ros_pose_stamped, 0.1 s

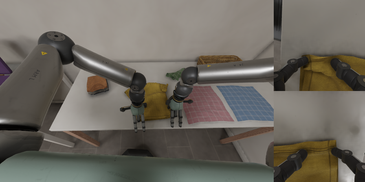R 424 -209 24, -3 0 -100, -99 -14 3, 43, tips 0 -31 145, 23 102 129, 0 29 146, -23 98 133. L 387 11 19, -3 -1 -100, 98 20 -3, 40, tips 0 30 145, 23 -100 132, 0 -28 147, -23 -103 129. Base. Camera 129 2 613, 61 3 -79, 4 -100 0
right_pose: {position: {x: 0.4239, y: -0.2087, z: 0.0242}, orientation: {x: 0.756, y: -0.654, z: -0.013, w: 0.011}}
right_gripper: {position: 0.0426}
right_thumb: {thumb_x: 0.0000, thumb_y: -0.0311, thumb_z: 0.1445}
right_index: {index_x: 0.0230, index_y: 0.1023, index_z: 0.1292}
right_middle: {middle_x: 0.0000, middle_y: 0.0292, middle_z: 0.1463}
right_ring: {ring_x: -0.0230, ring_y: 0.0982, ring_z: 0.1331}
left_pose: {position: {x: 0.3873, y: 0.0113, z: 0.0193}, orientation: {x: -0.631, y: -0.776, z: 0.011, w: 0.007}}
left_gripper: {position: 0.0397}
left_thumb: {thumb_x: 0.0000, thumb_y: 0.0295, thumb_z: 0.1447}
left_index: {index_x: 0.0230, index_y: -0.0999, index_z: 0.1315}
left_middle: {middle_x: 0.0000, middle_y: -0.0278, middle_z: 0.1467}
left_ring: {ring_x: -0.0230, ring_y: -0.1025, ring_z: 0.1291}
base: {forward: 0.0000, left: 0.0000, turn_left: 0.000}

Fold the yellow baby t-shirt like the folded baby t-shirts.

right_pose: {position: {x: 0.4238, y: -0.2086, z: 0.0192}, orientation: {x: 0.756, y: -0.654, z: -0.014, w: 0.010}}
right_gripper: {position: 0.0427}
right_thumb: {thumb_x: 0.0000, thumb_y: -0.0314, thumb_z: 0.1445}
right_index: {index_x: 0.0230, index_y: 0.1026, index_z: 0.1289}
right_middle: {middle_x: 0.0000, middle_y: 0.0291, middle_z: 0.1463}
right_ring: {ring_x: -0.0230, ring_y: 0.1024, ring_z: 0.1290}
left_pose: {position: {x: 0.3871, y: 0.0124, z: 0.0176}, orientation: {x: -0.630, y: -0.776, z: 0.012, w: 0.010}}
left_gripper: {position: 0.0419}
left_thumb: {thumb_x: 0.0000, thumb_y: 0.0309, thumb_z: 0.1458}
left_index: {index_x: 0.0230, index_y: -0.1034, index_z: 0.1281}
left_middle: {middle_x: 0.0000, middle_y: -0.0282, middle_z: 0.1468}
left_ring: {ring_x: -0.0230, ring_y: -0.1027, ring_z: 0.1292}
base: {forward: 0.0002, left: 0.0001, turn_left: 0.000}
